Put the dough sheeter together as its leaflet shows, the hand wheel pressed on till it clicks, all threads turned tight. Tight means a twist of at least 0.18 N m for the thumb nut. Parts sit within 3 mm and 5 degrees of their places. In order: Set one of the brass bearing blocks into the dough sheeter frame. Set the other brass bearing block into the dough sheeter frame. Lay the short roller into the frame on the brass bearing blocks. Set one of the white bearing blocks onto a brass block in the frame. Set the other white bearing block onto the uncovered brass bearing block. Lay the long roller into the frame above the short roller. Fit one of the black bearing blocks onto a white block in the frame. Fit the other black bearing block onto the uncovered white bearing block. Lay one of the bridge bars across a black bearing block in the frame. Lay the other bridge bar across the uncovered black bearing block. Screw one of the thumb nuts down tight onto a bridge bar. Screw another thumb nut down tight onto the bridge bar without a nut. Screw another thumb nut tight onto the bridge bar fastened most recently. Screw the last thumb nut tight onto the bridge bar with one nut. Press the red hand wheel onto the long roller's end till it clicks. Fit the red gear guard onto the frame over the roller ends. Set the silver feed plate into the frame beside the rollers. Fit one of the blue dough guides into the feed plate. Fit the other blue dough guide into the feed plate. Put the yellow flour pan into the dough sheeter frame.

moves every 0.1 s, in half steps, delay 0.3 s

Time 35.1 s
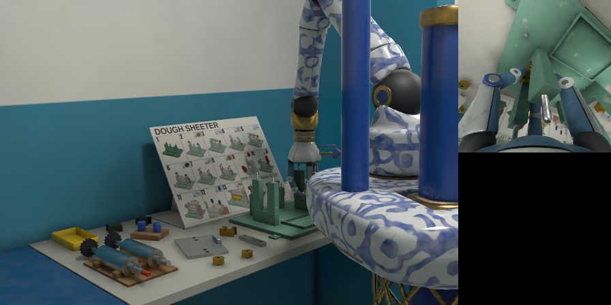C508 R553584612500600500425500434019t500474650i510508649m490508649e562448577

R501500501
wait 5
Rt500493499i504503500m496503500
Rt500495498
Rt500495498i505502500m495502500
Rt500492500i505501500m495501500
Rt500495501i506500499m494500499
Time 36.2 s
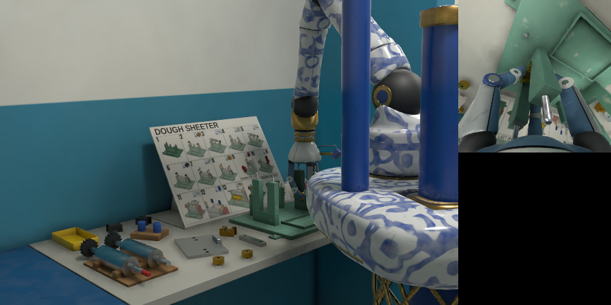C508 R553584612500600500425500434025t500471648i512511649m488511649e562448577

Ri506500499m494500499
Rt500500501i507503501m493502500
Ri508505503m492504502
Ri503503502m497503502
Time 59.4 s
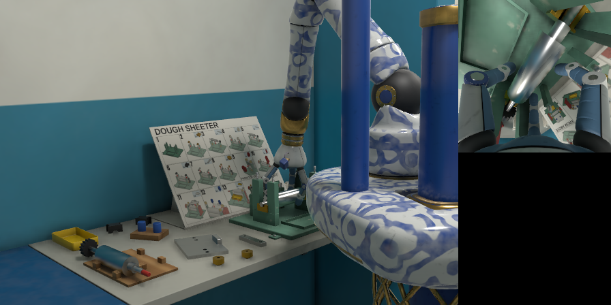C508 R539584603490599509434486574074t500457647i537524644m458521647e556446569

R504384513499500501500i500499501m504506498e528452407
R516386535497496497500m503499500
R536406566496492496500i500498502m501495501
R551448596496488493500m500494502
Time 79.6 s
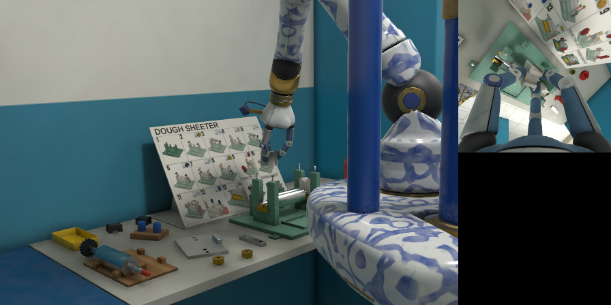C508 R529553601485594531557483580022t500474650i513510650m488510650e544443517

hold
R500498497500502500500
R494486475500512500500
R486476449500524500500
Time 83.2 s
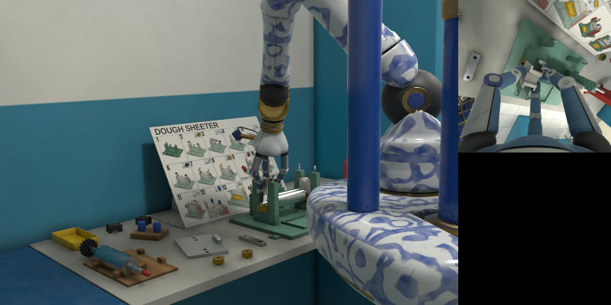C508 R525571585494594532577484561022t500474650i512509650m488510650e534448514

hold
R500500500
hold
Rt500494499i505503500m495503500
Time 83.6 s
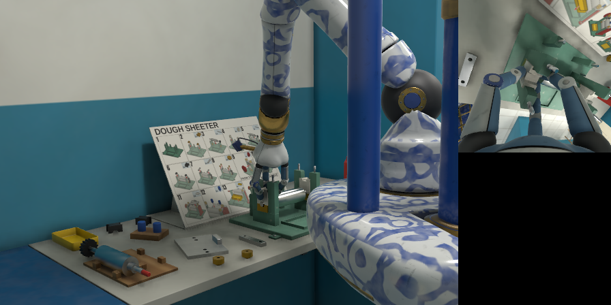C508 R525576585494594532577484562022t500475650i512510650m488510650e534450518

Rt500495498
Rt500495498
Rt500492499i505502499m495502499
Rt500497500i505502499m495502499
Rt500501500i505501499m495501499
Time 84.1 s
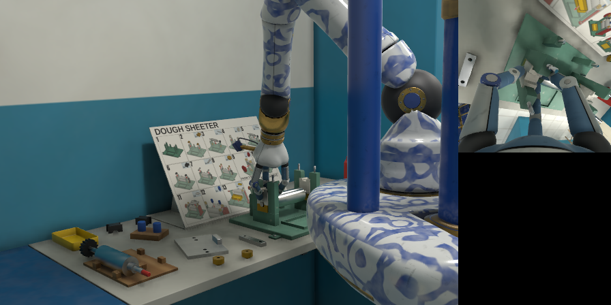C508 R525576585494594532577484562030t500470648i516512650m485512650e535450518

Rt500505499i505501499m495501499
Ri505501499m495501499
Rt500503499i505502499m495502499
Ri504502499m495502499
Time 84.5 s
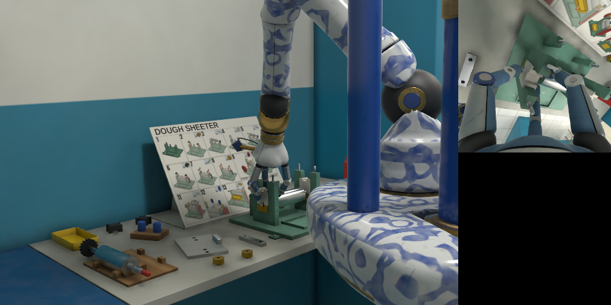C508 R525576585494594532577484562038t500468648i521513649m479513649e535450518

Ri505503499m495502499
Rm496502499
hold
R500494500t500496500i500500499m500501500
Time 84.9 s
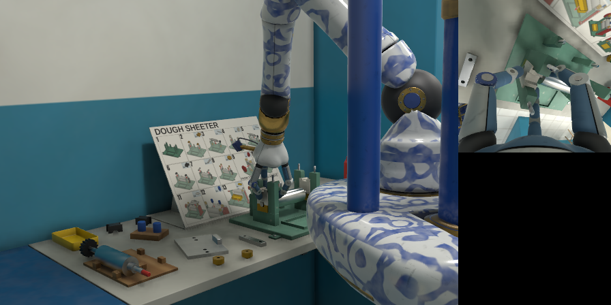C508 R525576585494594532577484562043t500471647i526515647m474515647e535450518

R500462500t500491500i504502500m496503500
R499424499500498500500t500488500i507504500m493504500e503478432
R489390489500488500500e519464415
R476376479499474499500e541456416
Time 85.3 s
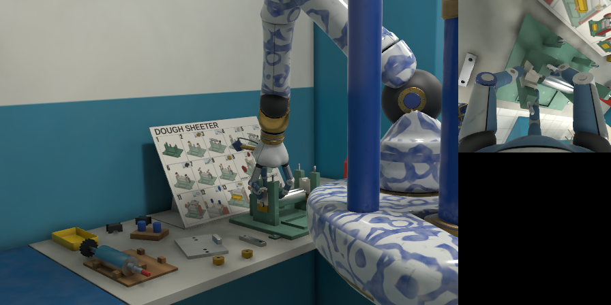C508 R525575585494594532577484561048t500469647i528517646m471517647e535449515

R450394459496448496500t500499500
R426428441496422493500
R408472428497404492500
R401506421497398492500
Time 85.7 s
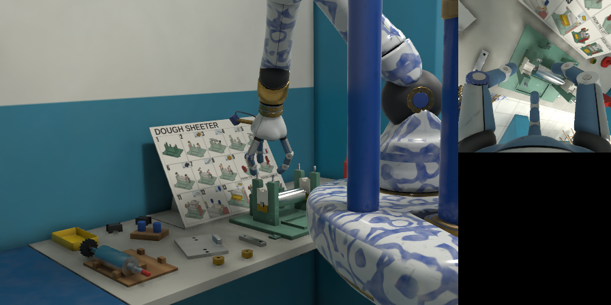C508 R521552582490595531569484571066t500459647i535520647m465521647e542440500

R396530420499396490500
R396540420499396490500e463522517
R398544418500394492500e453528516
R398546418501394493500
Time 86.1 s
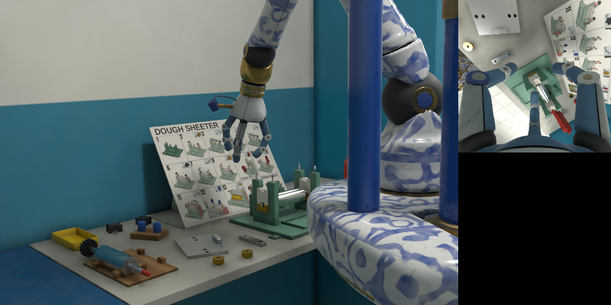C508 R502548567480596518508484598066t500459647i535521647m464521647e546438501

R398546418504394493500
R396546417506394494500
R396544417507396496500
R398544418507396499500e439558502
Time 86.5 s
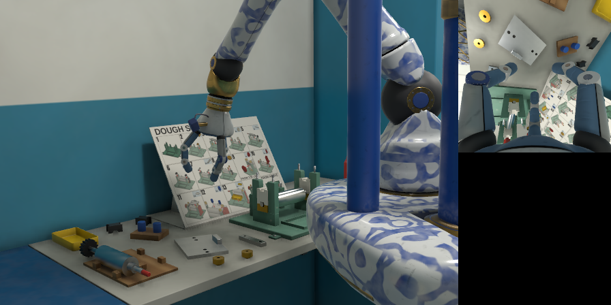C508 R478558548480598501431485571066t500459647i535521647m464521647e536445503

R396546417508396500500
R396546417508396500500
R398546418508398503500
R405546423507402504500
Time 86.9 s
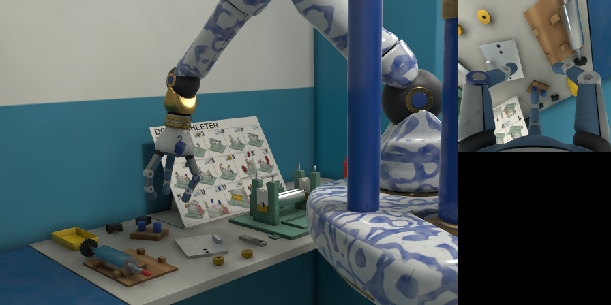C508 R460566533485599494402486513066t500459647i535521647m464521647e523457503

R425544437506422506500
R450540459503448506500
R474524480501474504500
R490510493
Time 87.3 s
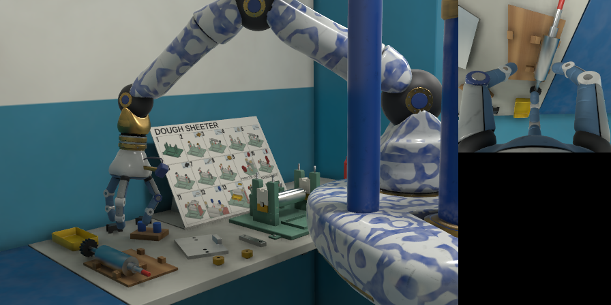C508 R440576517490599491417487446066t500459647i535521647m464521647e512472503

hold
hold
hold
R500526500
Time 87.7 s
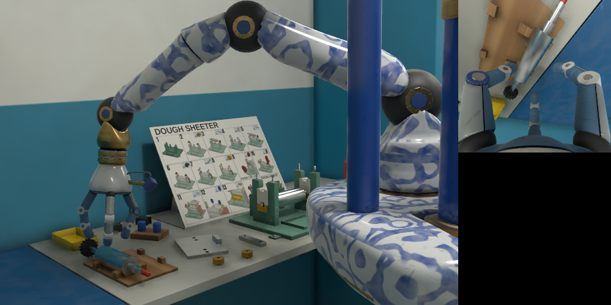C508 R435580513490599490428486432066t500459647i535521647m464521647e510477503

R500552497
R499564499
R500554500e486534497
R501532501
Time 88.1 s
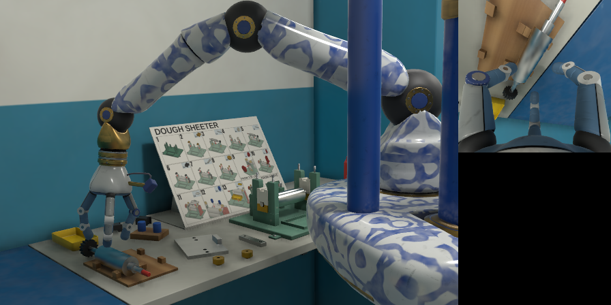C508 R435584513490599490428486432066t500459647i535521647m464521647e509480504

hold
hold
hold
Rt500503500i498498500m503498500
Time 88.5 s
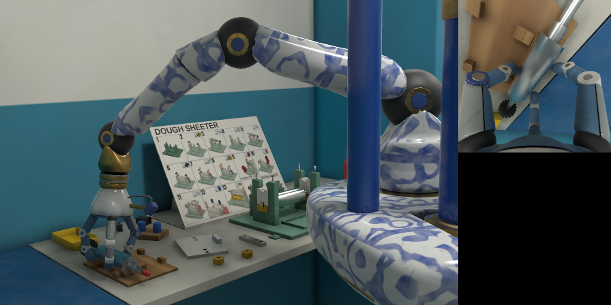C508 R435593513490599490428486432066t500459647i535521647m464521647e507484503

Rt500508500i493496500m507496500
Rt500512500i490494500m511494500
Rt500499500i489494500m511494500
Ri489494500m511494500
Rt500509497i494496497m506495497
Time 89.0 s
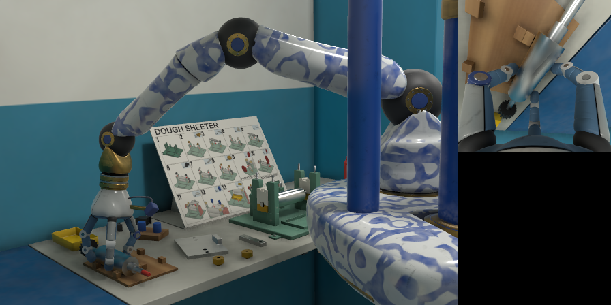C508 R435593513490599490428486432052t500465647i529517647m471517647e507484503

Rt500527491i482488490m518488490
Rt500539484i472481480m529481480
Rt500540481i470478477m530478477
Rt500540479i478476481m522476481
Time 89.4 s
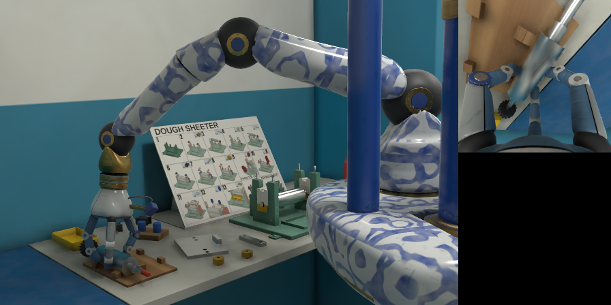C508 R435593513490599490428486432042t500464647i521515645m479515645e507484503

Rt500538481i482480484m518480484
Ri484480486m516480486
hold
Ri483480484m517480484
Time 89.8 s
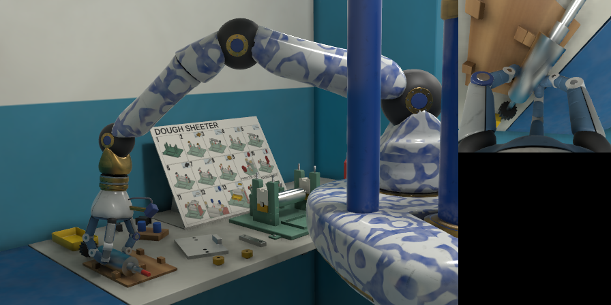C508 R435593513490599490428486432027t500465647i506513639m494514639e507484503

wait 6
R503490500
R510462507500502500500
R523436520500510500500
R555430546500524500500
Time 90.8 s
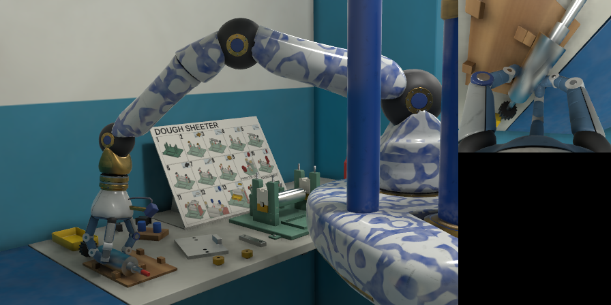C508 R435593513490599490428486432027t500466647i506514639m494514639e507484503

R587438575500538500500
R602446590500544500500
R607450591500546497500e557424520
R606452589500546497500e555436515
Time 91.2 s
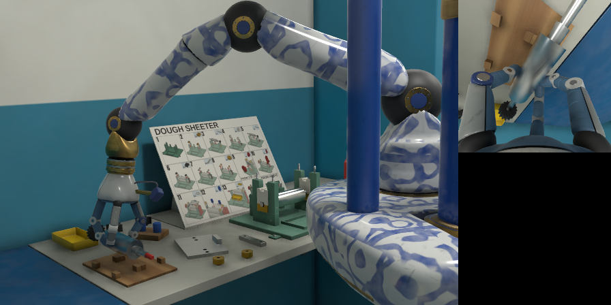C508 R443582519488599491420485441027t500466647i506514639m494514639e514469506

R605452590500546497500e557442517
R607452591500546497500
R605452593500546497500
R604454591500546497500
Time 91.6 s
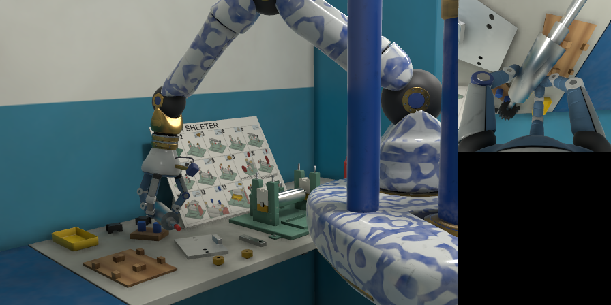C508 R464573538485599495406485470027t500466647i506514639m494514639e527454511

R605454590500546497500
R605452590501546499500
R607450591501546499500e544474510
R604452591499546499500e537480511
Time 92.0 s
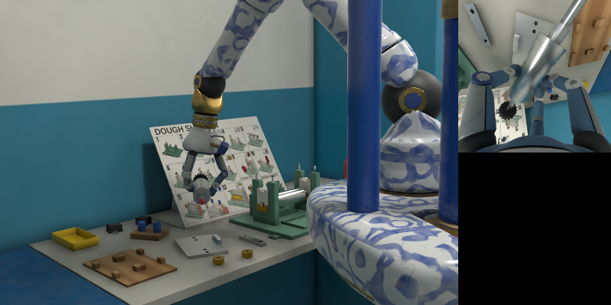C508 R486563556485599500401485502027t500466647i506514639m494514639e539445515

R604454591499548499500
R605454593501548499500
R605456590501546499500
R605474590500546497500
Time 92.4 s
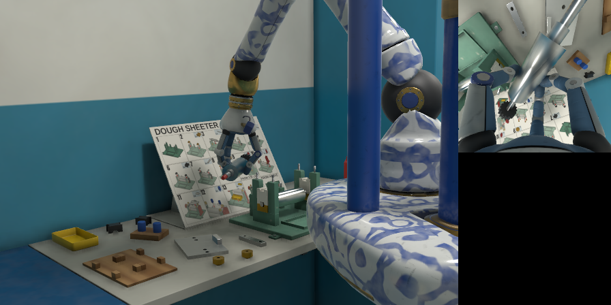C508 R510553577486599504409485539027t500466647i506514639m494514639e548440518

R601502589500544497500
R580552570501536499500e483534557
R554590548501524499500
R528596522501512499500
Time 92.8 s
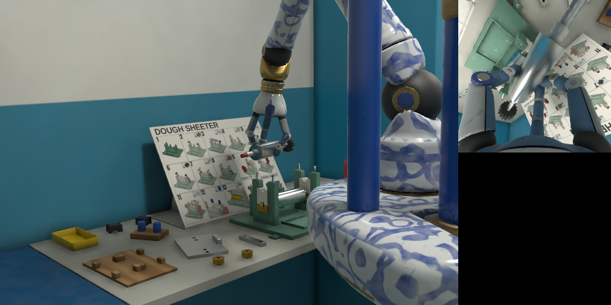C508 R532549596489599509426486566027t500466647i506514639m494514639e553441525

R510576507
R501542499
hold
R500498497500500500500
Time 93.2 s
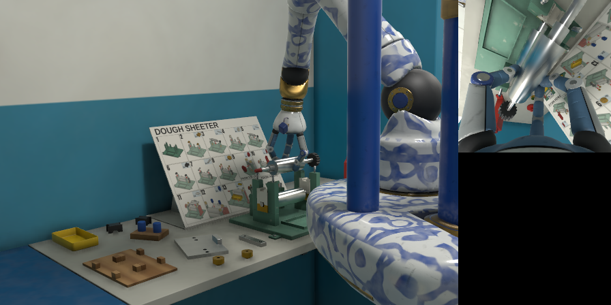C508 R539567603490599510434486574027t500466647i506514639m494514639e549449536

R500496497
hold
hold
hold
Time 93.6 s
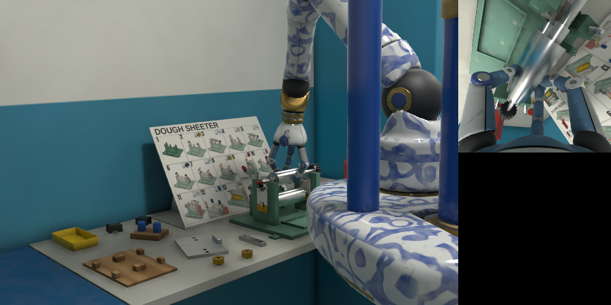C508 R539569602490599510434486574027t500466647i506514639m494514639e548450537

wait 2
R500498500
R499500501499500499500
R499504501
R499506499
R500506500501500499500
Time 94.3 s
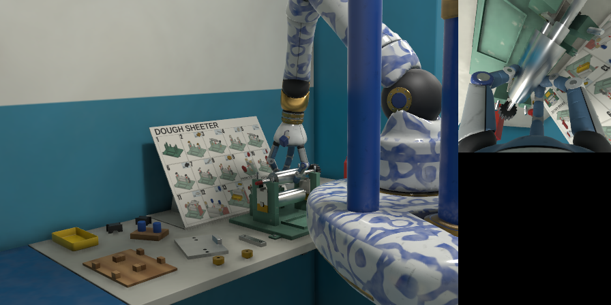C508 R539569603491599510434486574027t500466647i506514639m494514639e548450537

R500504500
R500506500
R501506499
R501506499
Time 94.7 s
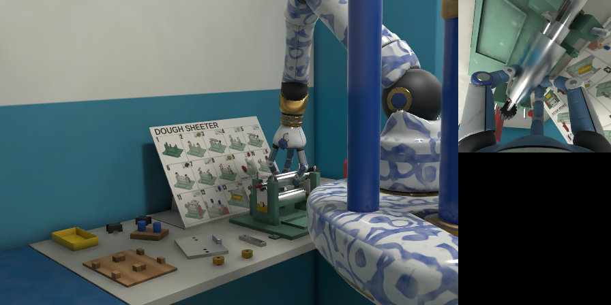C508 R539571603491599510434486574027t500466647i506514639m494514639e547451538

R501506499
hold
hold
R500498500
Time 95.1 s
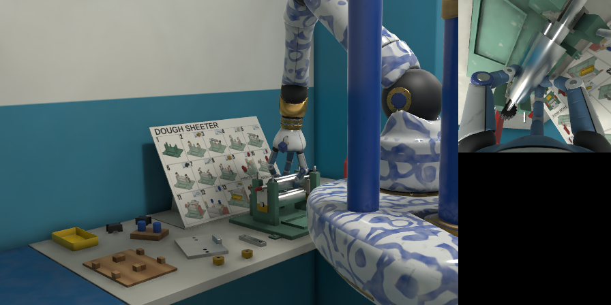C508 R539573603491599511434486574027t500466647i506514639m494514639e547452539

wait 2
Rt500498499i508504498m492504498
Rt500478498i510502498m490502498
Rt500477498i511500498m489500498
R501498499t500478498i512500498m488499498
R501504499t500501501i516506504m484506504
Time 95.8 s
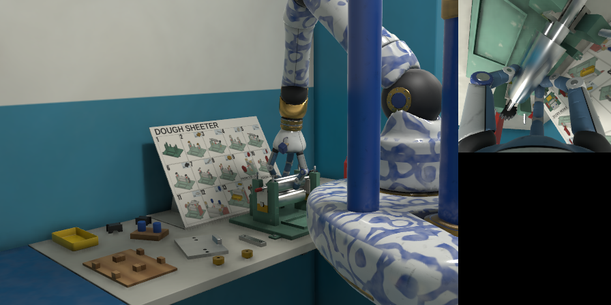C508 R539573603491599510434486574034t500461646i510515637m491515637e547453539

R500500500t500511502i519510506m481510506
R500502500t500513502i518512505m482512505
R500500500t500508501i510505504m488507504
Rt500504500i504500503m495501503
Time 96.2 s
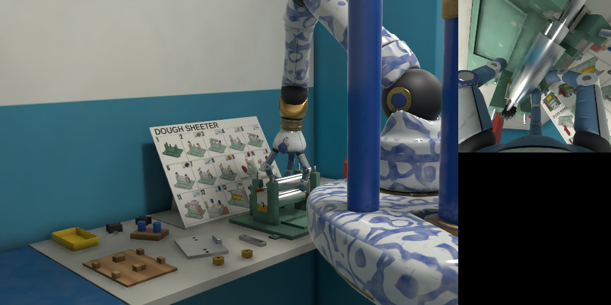C508 R539573603492599510434487574063t500448646i527519640m473519640e547453539

Ri501497504m499497504
hold
Ri500498502m501497502
R500494500
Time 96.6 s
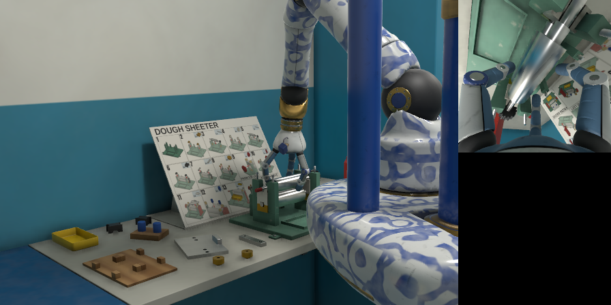C508 R539574603491599510434487574073t500456647i538524645m462525645e547453540

R499462499
R493426496
R470404485499504499500e498464439
R440408469496508499500e484472431
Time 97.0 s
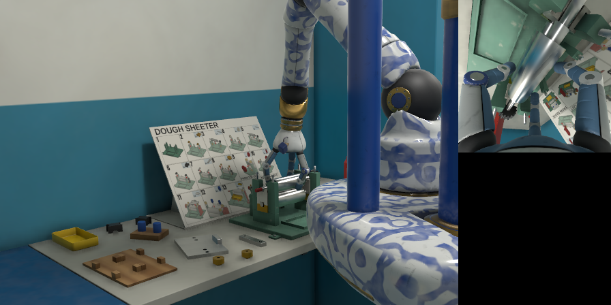C508 R539571603491599510434487574071t500457647i538522647m463522647e547451538

R408452451494512497500
R388502440493514496500
R379536437491514494500
R379548437491516494500
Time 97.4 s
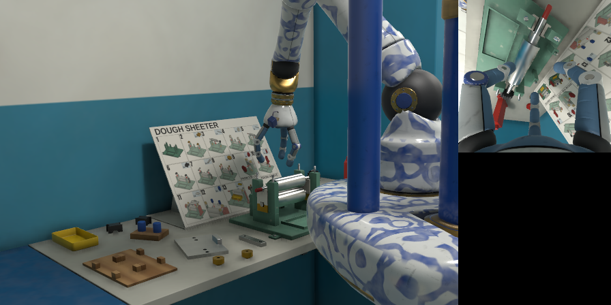C508 R525555595493599508439489578071t500457647i538522647m463522647e545446525

R381552436493516496500
R384552436494514497500e431554471
R385552437493514499500e433558471
R389550441493514499500
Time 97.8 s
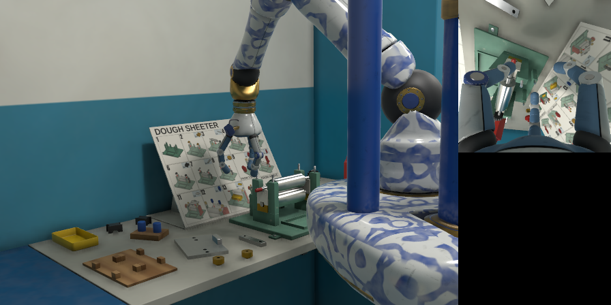C508 R503563584498600504447495585071t500457647i538522647m463522647e531454520

R409544452494512500500
R438534466497508500500
R467518482
hold
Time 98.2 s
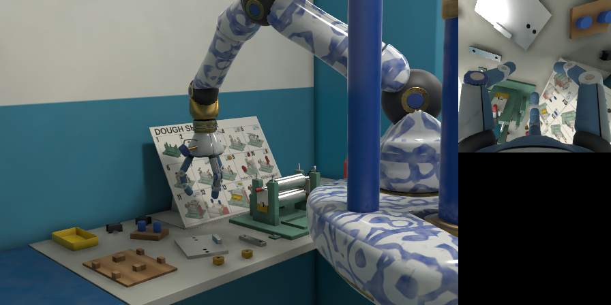C508 R481573572501600500455500589071t500457647i538522647m463522647e518466515

R500498500499500501500
hold
hold
hold
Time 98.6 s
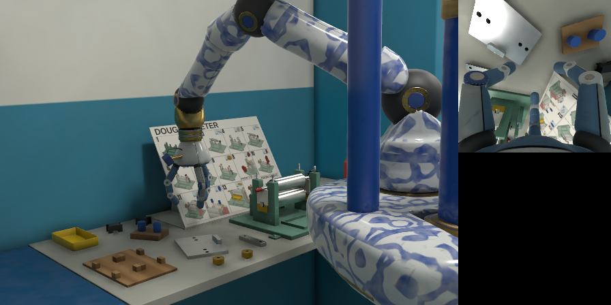C508 R477576569501600499457501590071t500457647i538522647m463522647e516469514

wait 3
R501498501
hold
hold
R500500500
B501503500
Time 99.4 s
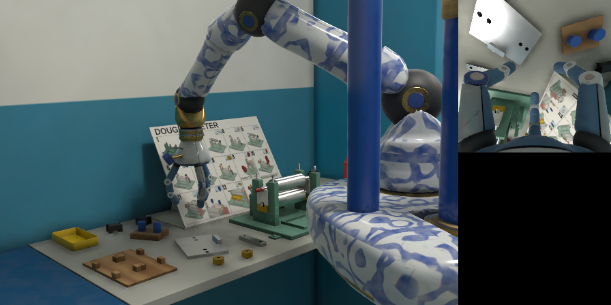C508 R477576570500600499457501590071t500457647i538522647m463522647e517469514

B504512500
B509525500
B513537500
B515545500
B516549500
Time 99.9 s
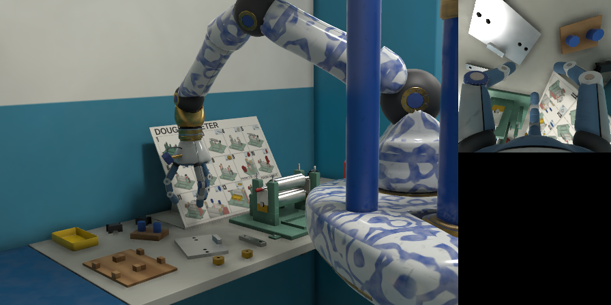C508 R474575570500600499457501590071t500457647i538522647m463522647e512469515

B517550500
B516546500
B513537500
B509526500
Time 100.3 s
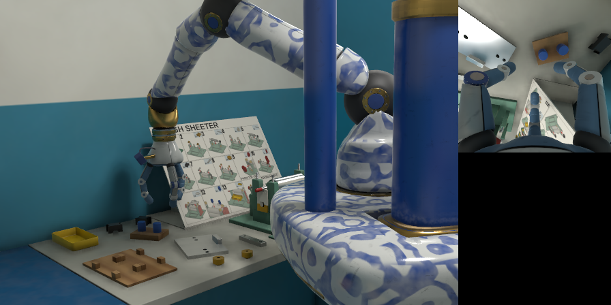C508 R454575573500600499457501590071t500457647i538522647m463522647e491469518

B504512500
hold
hold
hold
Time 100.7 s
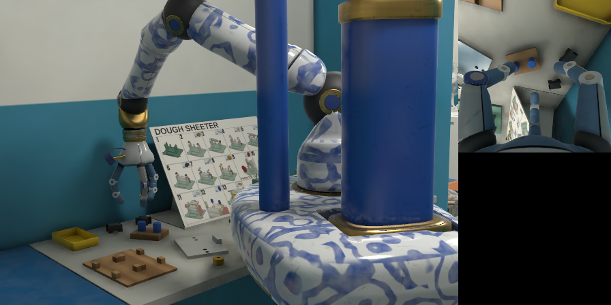C508 R439576575501600499457501590071t500457647i538522647m463522647e479469520

hold
hold
hold
R476510516
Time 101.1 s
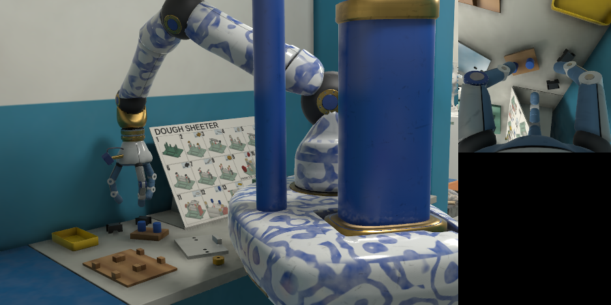C508 R440576575500600499457501590071t500457647i538522647m463522647e479469520

R449520534
R427534551
R418542557
R432546546
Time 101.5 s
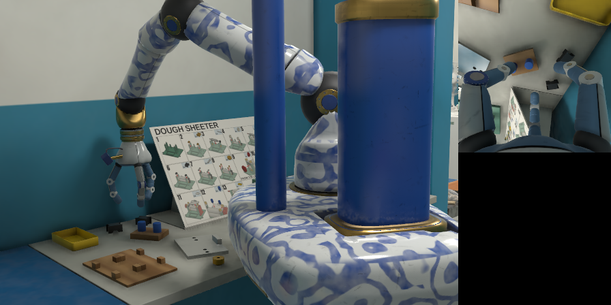C508 R435577578501600499457501590071t500457647i538522647m463522647e477474523

R458542528
R480524514
R493508504
hold
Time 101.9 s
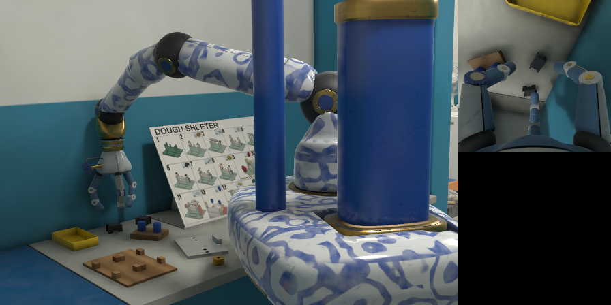C508 R422585587502600498457502590071t500457647i538522647m463522647e473494534

Ri501503500
R499500501t500506500m507496500
Ri493497500m505497501
Ri495498501m505497501
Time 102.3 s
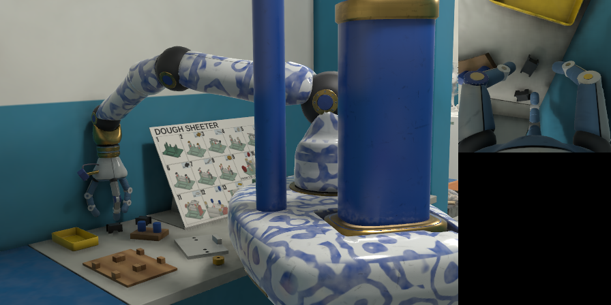C508 R421587588500600499457501590069t500457647i537520647m463522647e473495534

Rm505497501
Ri498500501m506496500
Ri498500501m506496500
Rm507496500
